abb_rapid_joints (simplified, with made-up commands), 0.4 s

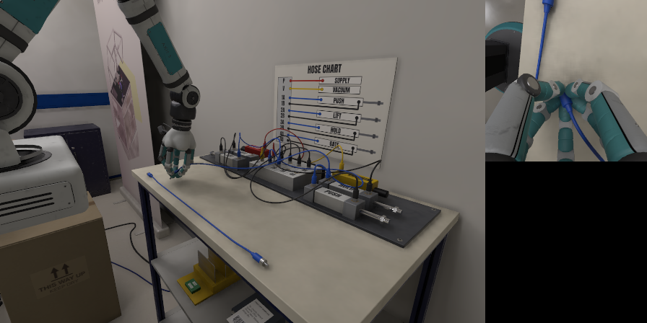R joints -22 28 118 17 40 49, 447 210 36, -15 14 -98, 74 -64 -20, 12, tips 0 -16 145, 12 -4 147, 8 10 146, -8 10 146, -13 -4 147. Torso joints 720. Base. Camera 130 -552 324, 59 75 -30, 79 -62 -1
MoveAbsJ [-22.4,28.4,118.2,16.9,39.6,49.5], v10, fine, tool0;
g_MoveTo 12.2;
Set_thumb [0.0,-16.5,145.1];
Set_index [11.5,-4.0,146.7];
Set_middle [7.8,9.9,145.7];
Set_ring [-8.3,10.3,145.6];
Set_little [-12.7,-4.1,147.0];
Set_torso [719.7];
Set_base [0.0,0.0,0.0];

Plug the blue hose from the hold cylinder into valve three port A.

MoveAbsJ [-20.8,25.2,117.0,14.8,43.7,50.3], v100, fine, tool0;
g_MoveTo 9.8;
Set_thumb [0.0,3.7,131.6];
Set_index [-21.9,6.3,117.4];
Set_middle [-11.7,-14.7,121.4];
Set_ring [11.3,-14.4,122.3];
Set_little [21.8,6.2,117.5];
Set_base [0.1,0.0,0.0];
